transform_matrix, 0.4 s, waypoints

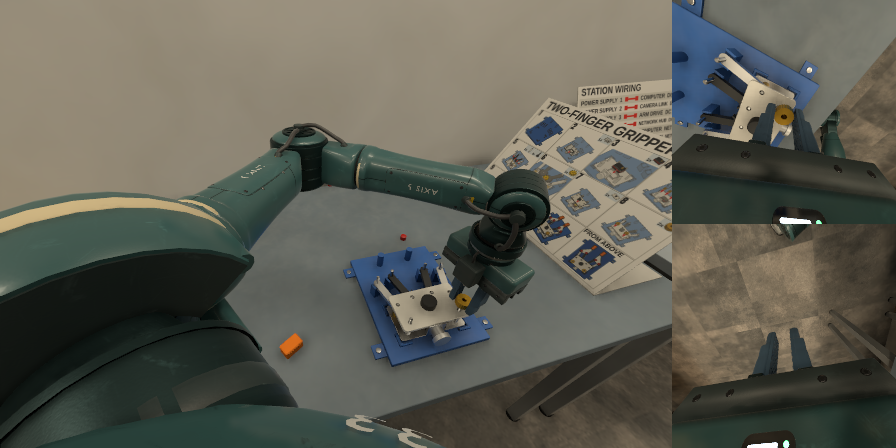R 329 -350 170, 0 0 -100, 48 88 -1, 18. L 438 109 78, -1 1 -100, -25 -97 0, 25. Base. Head 46 40. Camera 88 61 481, 53 55 -64, 72 -69 0
right matrix: -0.877 0.481 -0.003 0.329 0.481 0.877 -0.005 -0.350 0.000 -0.006 -1.000 0.170; gripper: 0.018
left matrix: 0.969 -0.249 -0.006 0.438 -0.249 -0.969 0.005 0.109 -0.007 -0.004 -1.000 0.078; gripper: 0.025
base: 0.000 0.000 0.000
head: 0.809 0.701

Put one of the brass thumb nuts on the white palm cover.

left matrix: 0.969 -0.248 -0.005 0.438 -0.248 -0.969 0.005 0.109 -0.006 -0.004 -1.000 0.070; gripper: 0.014
